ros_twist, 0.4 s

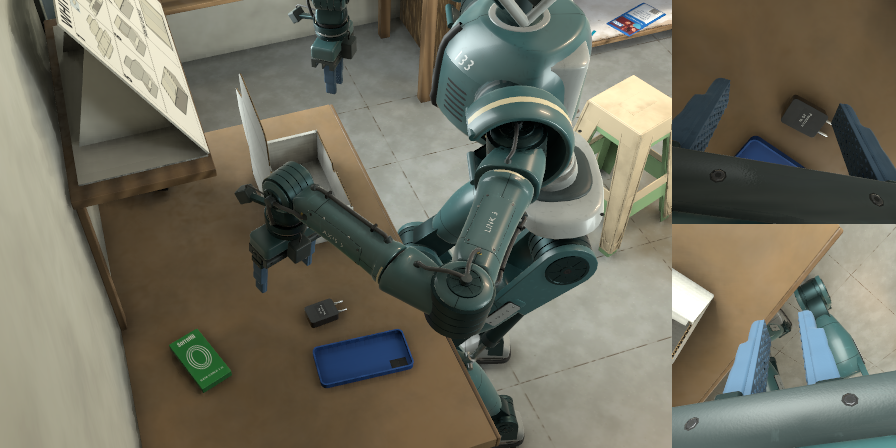R 349 -149 128, -1 0 -100, -34 -94 1, 24. L 423 329 110, 11 -5 -99, -75 -66 -4, 83. Base. Camera 290 1208 1184, 3 -67 -74, -100 -2 -3

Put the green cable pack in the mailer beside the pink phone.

right_twist: {linear: {x: 0.000, y: 0.000, z: 0.000}, angular: {x: 0.00, y: 0.00, z: 0.00}}
right_gripper: {position: 0.024}
left_twist: {linear: {x: 0.181, y: 0.155, z: -0.091}, angular: {x: 0.04, y: 0.10, z: -0.07}}
left_gripper: {position: 0.083}
cmd_vel: {linear: {x: 0.000, y: 0.000}, angular: {z: 0.000}}
